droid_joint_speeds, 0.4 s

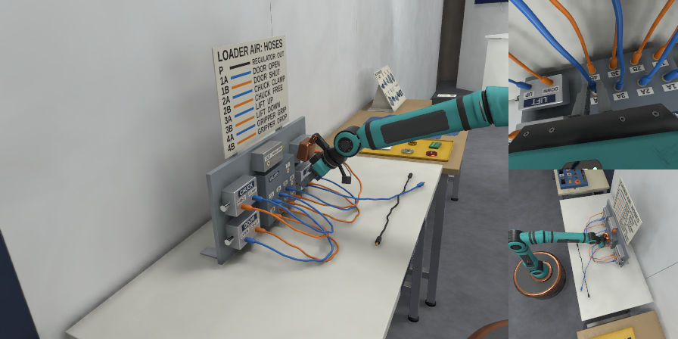R joints -11 2 107 3 26 -5, 805 151 113, 68 16 -71, -23 97 0, 13. Camera 63 1135 650, 66 -66 -36, -73 -68 -8

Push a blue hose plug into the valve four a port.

[0.00, 0.00, -0.01, 0.00, 0.00, 0.00, 1.00]
